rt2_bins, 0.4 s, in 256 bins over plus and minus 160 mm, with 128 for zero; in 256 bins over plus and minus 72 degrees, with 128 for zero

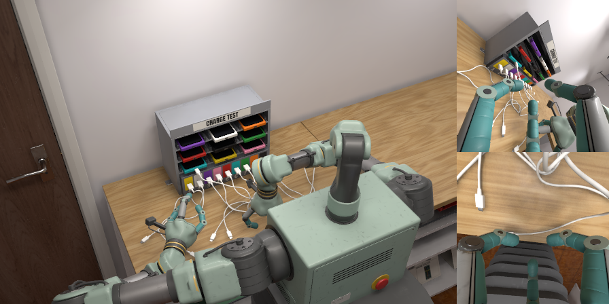R 360 -5 45, 0 0 -100, -38 -92 0, 48, tips 0 -32 133, 28 16 133, -27 16 133. L 436 207 171, 82 -58 -1, 1 0 100, 39, tips 0 31 146, 23 -13 145, -22 -13 145. Base. Camera -544 495 1253, 69 -30 -66, -42 -91 -3

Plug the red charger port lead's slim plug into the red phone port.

0 126 162 129 128 128 155 169 128 128 128 128 128 128 128 128 128 128 128 128 128 128 128 175 128 129 129 133 125 130 123 126 130 128 128 128
